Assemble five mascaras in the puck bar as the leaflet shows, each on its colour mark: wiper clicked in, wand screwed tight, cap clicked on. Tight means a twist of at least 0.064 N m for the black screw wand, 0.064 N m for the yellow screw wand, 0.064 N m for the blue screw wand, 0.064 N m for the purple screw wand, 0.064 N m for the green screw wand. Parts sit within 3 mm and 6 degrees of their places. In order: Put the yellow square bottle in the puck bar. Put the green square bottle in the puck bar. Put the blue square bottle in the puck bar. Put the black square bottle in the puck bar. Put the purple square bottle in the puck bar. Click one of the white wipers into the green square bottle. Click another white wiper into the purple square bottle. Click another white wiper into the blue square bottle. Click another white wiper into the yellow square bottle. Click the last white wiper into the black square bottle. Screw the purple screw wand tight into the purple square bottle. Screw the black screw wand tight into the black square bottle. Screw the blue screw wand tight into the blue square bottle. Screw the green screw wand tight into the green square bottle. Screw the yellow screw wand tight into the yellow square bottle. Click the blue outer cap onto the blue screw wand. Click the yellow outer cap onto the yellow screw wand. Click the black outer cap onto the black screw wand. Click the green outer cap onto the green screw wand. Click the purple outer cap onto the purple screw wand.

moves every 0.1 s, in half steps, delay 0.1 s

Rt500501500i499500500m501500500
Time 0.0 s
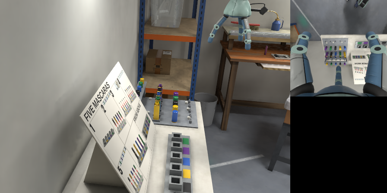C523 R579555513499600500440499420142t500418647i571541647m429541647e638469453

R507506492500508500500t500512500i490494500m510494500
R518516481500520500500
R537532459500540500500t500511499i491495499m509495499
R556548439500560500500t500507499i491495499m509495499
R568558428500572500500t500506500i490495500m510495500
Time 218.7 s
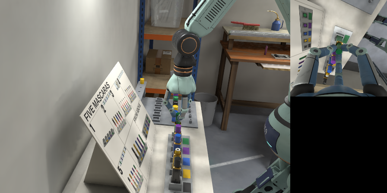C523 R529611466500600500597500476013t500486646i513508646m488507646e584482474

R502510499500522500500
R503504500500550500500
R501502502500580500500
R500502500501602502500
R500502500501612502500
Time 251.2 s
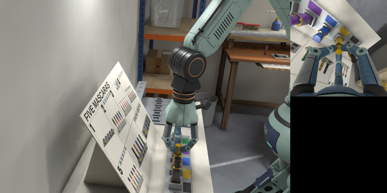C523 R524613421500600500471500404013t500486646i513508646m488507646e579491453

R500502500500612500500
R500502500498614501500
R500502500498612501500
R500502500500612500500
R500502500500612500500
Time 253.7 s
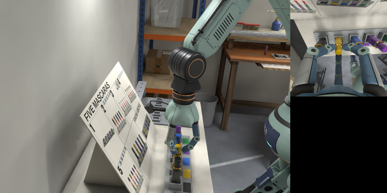C523 R524614421500600500564500577023t500481646i517510646m483510646e579491453

R500498500500476500500i501501501
R500496500500452500500
R500498500500424500500
R500498500500400500500t500499500
R500500500500390500500
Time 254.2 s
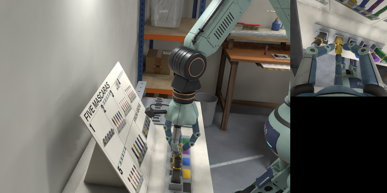C523 R524613421500600500504500600026t500479646i518511647m482510646e579491453

R500500500500388500500
R500500500500388500500
R500500500500388500500
R500500500500388500500
R500500500502388499500
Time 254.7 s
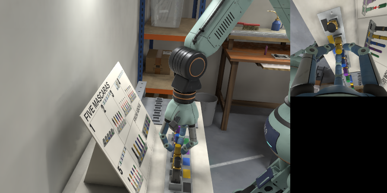C523 R524613421499600500422500562026t500479646i518511647m482510646e579490453

R500500500502388499500
R500500500499388498500
R500500500499386498500
R500500500500388500500
R500502500502388499500
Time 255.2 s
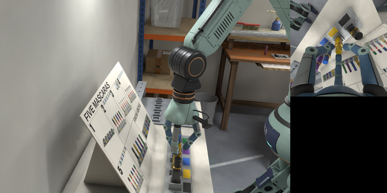C523 R524613421500600499407500463026t500479646i518511647m482510646e579490453

R500500500502388499500
R500500500500388500500
R500500500500388500500
R500500500500388500500
R500500500500392500500
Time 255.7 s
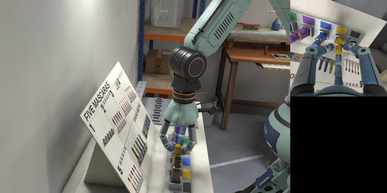C523 R524613421500600500485500401026t500479646i518511647m482510646e579491453

R500500500500412500500
R500500500500436500500t500504501i495497500m504498501
R500500500500464500500
Rt500504500m504498500
Rt500506500i495497500m505497500
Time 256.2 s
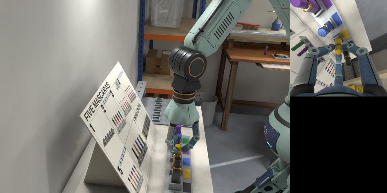C523 R524613421500600500535500406018t500482647i514509647m485509647e579490453

Rt500506500i495497500m505497500
Rt500501499i499499499m501499499
Rt500505497i492495495m508495495
Rt500510494i486491491m515492491
R500500500500504500500t500514492i482489488m518490488
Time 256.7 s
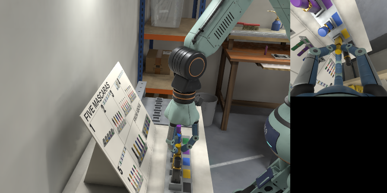C523 R524613421500600500535500406014t500484646i512507647m487507646e579490453

R500502500500524500500t500514493i483490489m518490489
R500504500500548500500
R500502500500576500500m516490490
R500502500500598500500
R500502500500610500500
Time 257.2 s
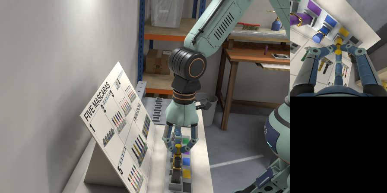C523 R524614421500600500481500402013t500485646i512506646m488507646e579491453

R500502500500612500500
R500502500500612500500
R500502500500612500500
R500502500500612500500
R500502500500614500500i482492490
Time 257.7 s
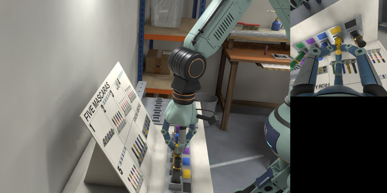C523 R524614421500600500403500478013t500485646i512506646m488507646e579491453

R500502500500612500500
R500502500498612501500
R501502502498612501500
R501502502500612500500
R500502500500610500500
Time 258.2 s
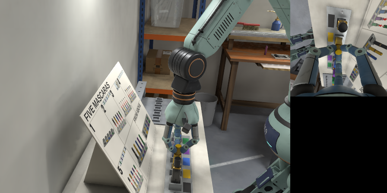C523 R524614421500600500424500565013t500485646i512507646m488507646e579491453

R500502500500612500500
R500502500500612500500
R500502500500614500500
R500500500501614502500i479495489m512486491
R500500500501608502500i478498489m510483491
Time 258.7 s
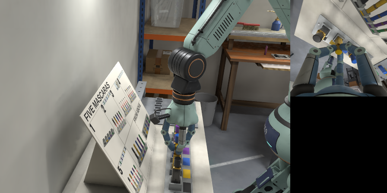C523 R524614421500600500519500598013t500486646i514502646m492512645e579491453

R500500500500590500500
R500500500500564500500i479502491m508479491
R500500500500536500500i482505493m508477490
R502500499i483507493m508475489
Ri486508494
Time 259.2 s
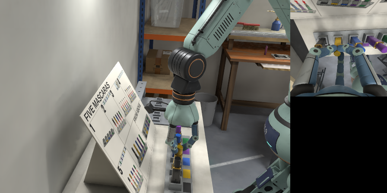C523 R524614421500600500564500577009t500486646i508500643m491513646e579491453

hold
Rt500510495i491503497m509483492
Rt500503498i497501499m503494498
Rt500499500i501499500m499501500
Rt500497500i503501500m497501500
Rt500495500i504503500m495502500
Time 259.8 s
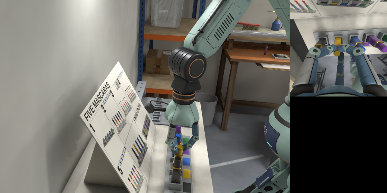C523 R524614421500600500564500577012t500484646i509500644m490514646e579491453

Rt500494500i509508502m493500500
Ri508509503m493498501
Rt500498501m495497501
R500500500500498500500
R500498500500484500500m499498500
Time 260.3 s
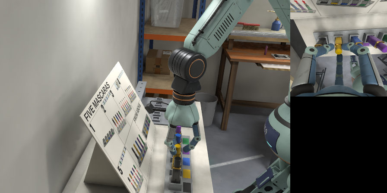C523 R524614421500600500564500577027t500478647i518509646m482512647e579491453

R500496500500464500500i500501500
R500496500500444500500i500501500
R500500500500428500500
R500500500500420500500
R500500500500422500500
